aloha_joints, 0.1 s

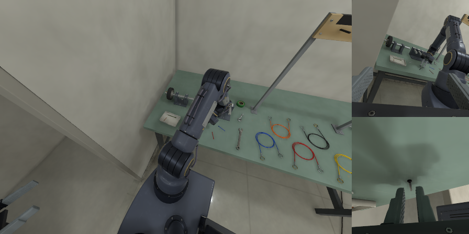R joints 101 41 -6 82 22 86 6, 31 -532 825, 42 62 -67, -83 56 0, 16. L joints 19 32 10 100 51 89 69, 407 90 1082, -25 -97 -7, -91 21 35, 110. Torso joints 503. Camera 2 -70 1509, 25 -55 -80, -91 -41 0
[0.339, 0.562, 0.178, 1.752, 0.897, 1.555, 1.210, 1.00, 1.761, 0.714, -0.107, 1.437, 0.376, 1.503, 0.101, 0.14, 0.503]

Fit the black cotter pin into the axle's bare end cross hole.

[0.339, 0.562, 0.178, 1.752, 0.897, 1.555, 1.210, 1.00, 1.771, 0.755, -0.103, 1.389, 0.380, 1.544, 0.097, 0.14, 0.503]
